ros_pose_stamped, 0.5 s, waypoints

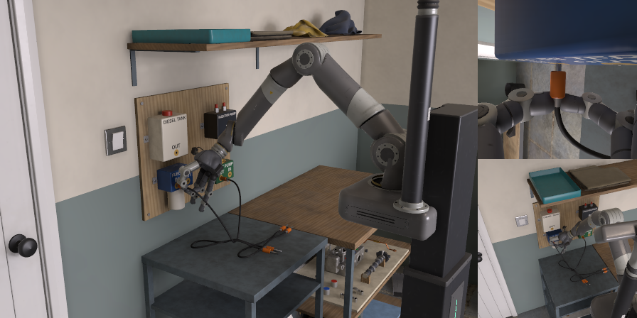R 705 263 1040, 27 70 -66, 7 -70 -71, 1, tips 0 -14 155, 30 107 171, 0 10 158, -30 103 173. Camera -528 1397 1600, 63 -73 -26, -76 -65 -1
pose: {position: {x: 0.7048, y: 0.2629, z: 1.0401}, orientation: {x: -0.912, y: 0.021, z: -0.142, w: 0.384}}
gripper: {position: 0.0009}
thumb: {thumb_x: 0.0000, thumb_y: -0.0138, thumb_z: 0.1554}
index: {index_x: 0.0303, index_y: 0.1066, index_z: 0.1712}
middle: {middle_x: 0.0000, middle_y: 0.0104, middle_z: 0.1577}
ring: {ring_x: -0.0303, ring_y: 0.1027, ring_z: 0.1729}

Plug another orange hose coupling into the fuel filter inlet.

pose: {position: {x: 0.7243, y: 0.2624, z: 1.0404}, orientation: {x: -0.912, y: 0.021, z: -0.142, w: 0.384}}
gripper: {position: 0.0000}
thumb: {thumb_x: 0.0000, thumb_y: 0.0042, thumb_z: 0.1455}
index: {index_x: 0.0303, index_y: 0.1081, index_z: 0.1705}
middle: {middle_x: 0.0000, middle_y: -0.0188, middle_z: 0.1375}
ring: {ring_x: -0.0303, ring_y: 0.0957, ring_z: 0.1757}
